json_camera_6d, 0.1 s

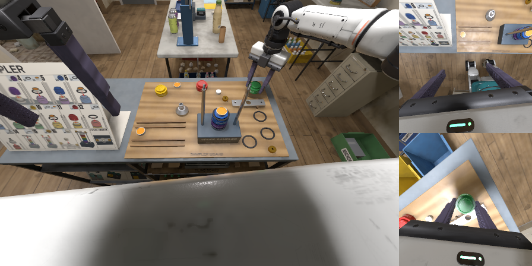R 255 -213 612, 1 50 87, 75 57 -33, 57. L -219 -36 227, 0 50 87, 99 -14 9, 128. Base. Head -6 60. Camera 486, 0 -50 -87
{"right": {"position": [0.255, -0.213, 0.612], "rotation": [0.664, -0.651, 0.368, 0.748, 0.574, -0.333], "gripper": 0.057}, "left": {"position": [-0.219, -0.036, 0.227], "rotation": [-0.167, -0.856, 0.490, 0.986, -0.143, 0.087], "gripper": 0.128}, "base": [0.000, 0.000, 0.000], "head": [-0.101, 1.051]}

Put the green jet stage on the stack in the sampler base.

{"right": {"position": [0.227, -0.213, 0.568], "rotation": [0.715, -0.609, 0.344, 0.700, 0.618, -0.358], "gripper": 0.051}, "left": {"position": [-0.220, -0.035, 0.227], "rotation": [-0.167, -0.856, 0.489, 0.986, -0.143, 0.087], "gripper": 0.128}, "base": [0.000, 0.000, 0.000], "head": [-0.101, 1.050]}
